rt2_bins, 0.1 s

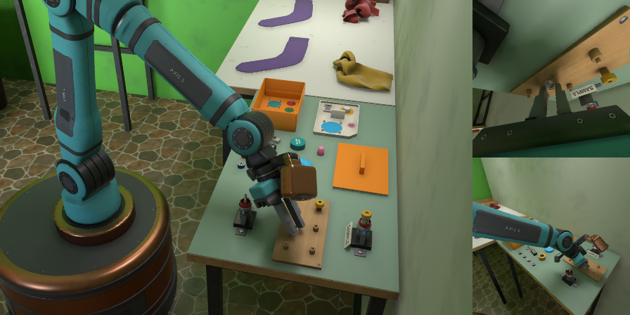R 722 -320 30, 51 -37 -78, 57 82 -1, 16. Camera 734 -1123 804, -14 79 -60, 98 18 0

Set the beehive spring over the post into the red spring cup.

0 126 128 135 128 128 130 227
